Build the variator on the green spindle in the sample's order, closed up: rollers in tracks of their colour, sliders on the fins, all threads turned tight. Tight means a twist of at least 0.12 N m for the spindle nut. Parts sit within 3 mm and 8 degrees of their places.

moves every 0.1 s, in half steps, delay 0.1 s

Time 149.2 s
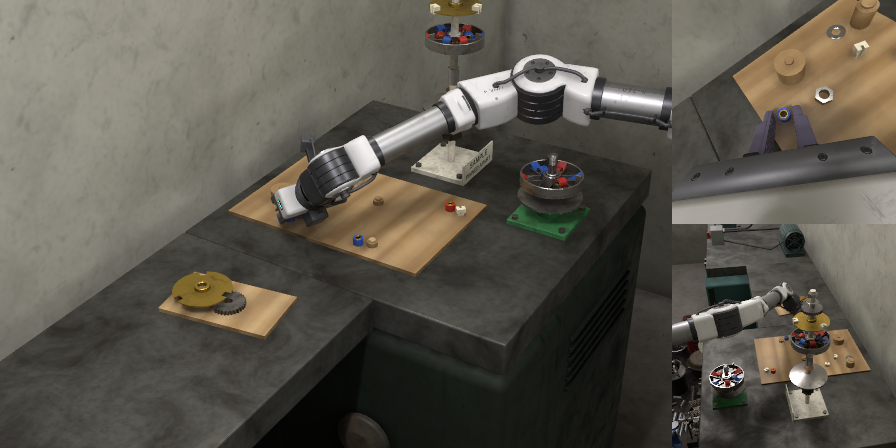C532 R468745653465570562587500550026e572682644

hold
R499502498500500500497
hold
R500502500500500500497
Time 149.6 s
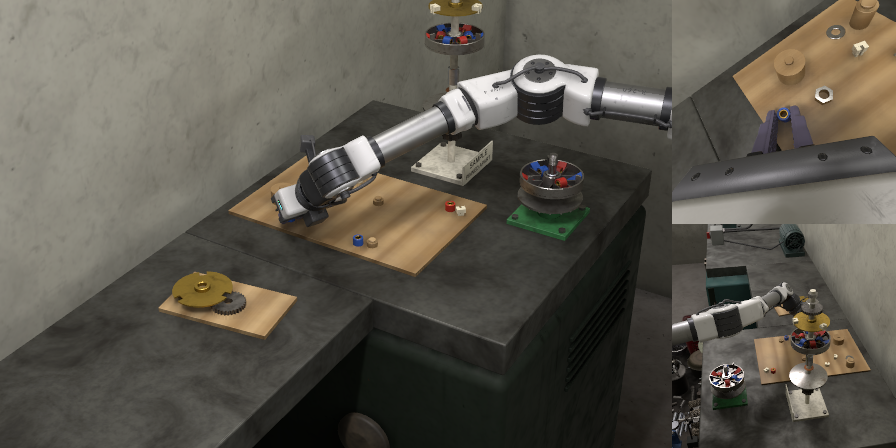C532 R468745653465570562587500550019e572682644

hold
R500502500497500499497
hold
R500502500500500500500
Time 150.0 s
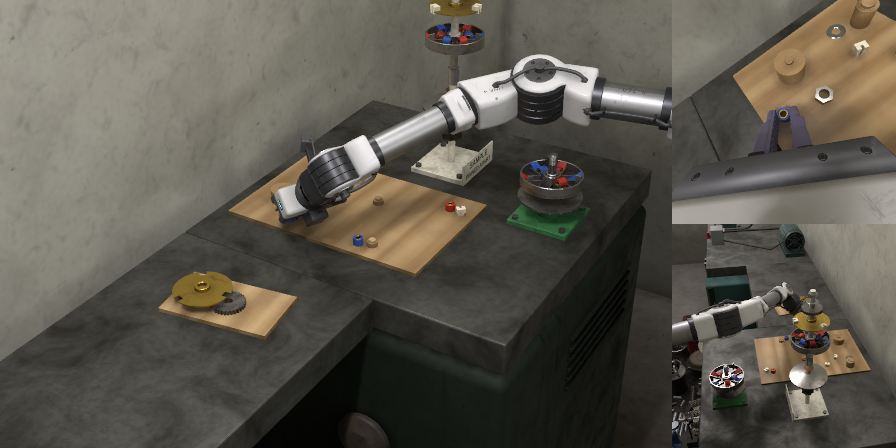C532 R468745653465571561587500550017e572682644

hold
hold
R512484497491500493500
R530468492484498484500
